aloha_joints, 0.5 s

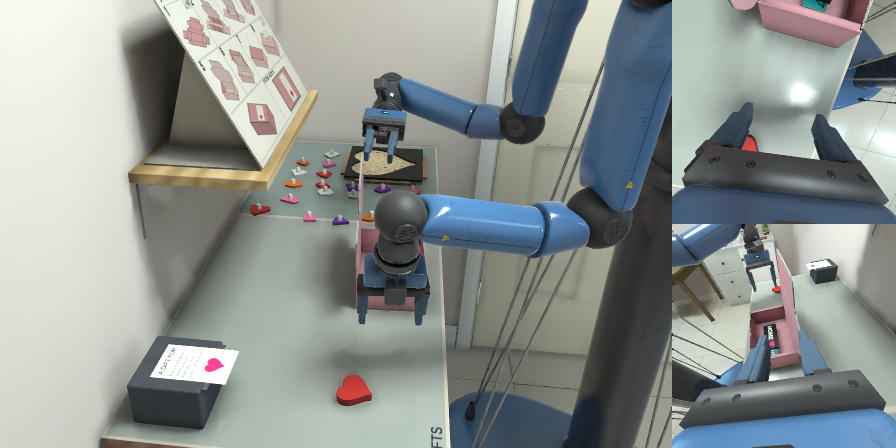R joints 27 0 101 69 -113 90, 424 -178 209, 12 91 -40, 99 -11 4, 40. L joints 15 -4 107 16 -105 81, 399 241 88, 2 -27 -96, -100 -4 -1, 83. Torso joints 771. Base. Camera 443 1093 704, 5 -88 -47, -100 -6 1
[0.264, -0.075, 1.864, 0.276, -1.837, 1.410, 0.88, 0.478, 0.006, 1.764, 1.203, -1.967, 1.577, 0.43, 0.771, 0.000, 0.000, 0.000]

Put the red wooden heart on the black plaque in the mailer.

[0.518, 0.134, 1.496, 0.346, -1.748, 1.245, 0.88, 0.479, 0.005, 1.765, 1.203, -1.968, 1.577, 0.43, 0.771, 0.000, 0.000, 0.000]
